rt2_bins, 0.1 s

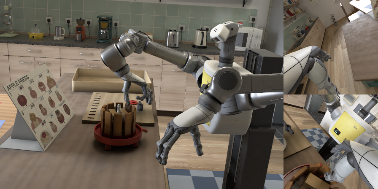R 456 80 184, -1 0 -100, -95 -31 1, 76, tips 14 23 134, 25 115 134, 6 117 136, -12 54 100. L 343 576 211, 0 0 -100, -94 -34 0, 104, tips 9 10 133, 25 -112 135, 6 -113 135, -11 -113 131. Camera 507 1340 625, -6 -95 -31, -100 4 6

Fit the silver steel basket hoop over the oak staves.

0 129 126 133 128 128 126 56 128 128 128 129 130 127 128 128 128 129 130 130 128 128 128 128 128 128 0 128 128 128 128 128 128 128 128 128 128 128 128
